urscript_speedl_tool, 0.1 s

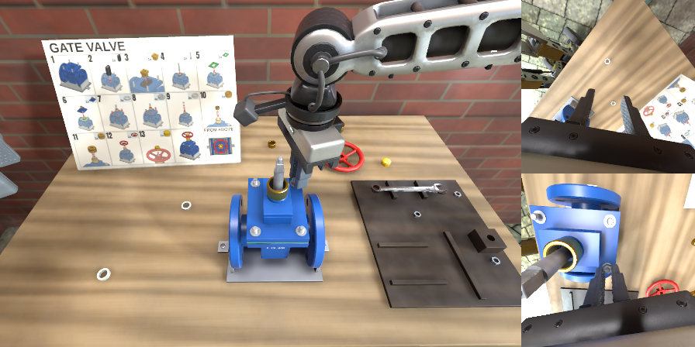R 64 318 273, 0 100 0, -29 0 96, 12. L -284 202 183, 0 100 0, -50 0 87, 43. Base. Head 0 49. Camera 476, 0 75 66, 100 0 0

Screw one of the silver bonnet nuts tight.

speedl(in_tool([-0.004, -0.005, 0.000, 0.00, 0.00, 1.08]), a=5) # right
rq_move(239) # right
speedl(in_tool([0.000, 0.000, 0.000, 0.00, 0.00, 0.00]), a=5) # left
rq_move(156) # left
set_base([0.000, 0.000, 0.00])
set_head([0.00, 0.00])
